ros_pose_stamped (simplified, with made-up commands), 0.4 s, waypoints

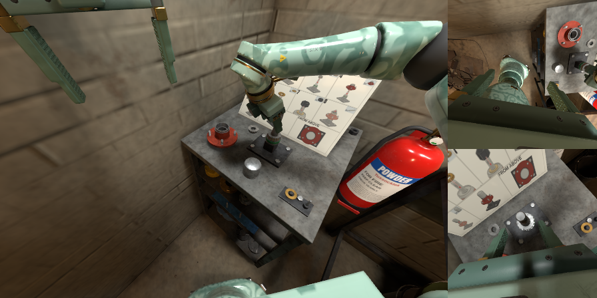R 534 -231 139, 12 -48 -87, -97 -22 -1, 64. L 406 81 344, 2 -1 -100, 30 -95 1, 110. Base. Camera 178 -14 431, 67 -12 -73, -17 -98 0
right_pose: {position: {x: 0.5340, y: -0.2311, z: 0.1389}, orientation: {x: 0.756, y: -0.603, z: 0.201, w: 0.155}}
right_gripper: {position: 0.0645}
left_pose: {position: {x: 0.4062, y: 0.0814, z: 0.3437}, orientation: {x: 0.988, y: 0.153, z: 0.007, w: 0.004}}
left_gripper: {position: 0.1100}
base: {forward: 0.0000, left: 0.0000, turn_left: 0.000}

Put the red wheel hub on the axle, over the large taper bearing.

right_pose: {position: {x: 0.5693, y: -0.1607, z: 0.1479}, orientation: {x: 0.793, y: -0.555, z: 0.207, w: 0.144}}
right_gripper: {position: 0.0775}
left_pose: {position: {x: 0.4065, y: 0.0818, z: 0.3435}, orientation: {x: 0.988, y: 0.153, z: 0.007, w: 0.005}}
base: {forward: 0.0000, left: 0.0001, turn_left: 0.000}
